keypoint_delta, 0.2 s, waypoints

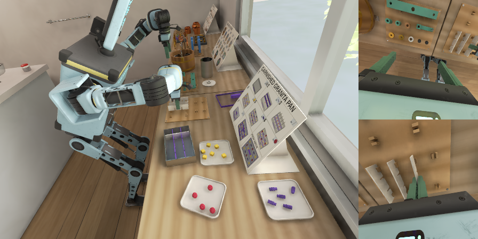R -87 617 932, 0 100 0, -3 0 -100, 2. L -121 402 1239, 1 100 0, -4 0 -100, 110. Base. Camera 659, -8 60 79, 99 13 0

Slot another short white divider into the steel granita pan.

R500473500500500505500500496 L500500500 B500500500
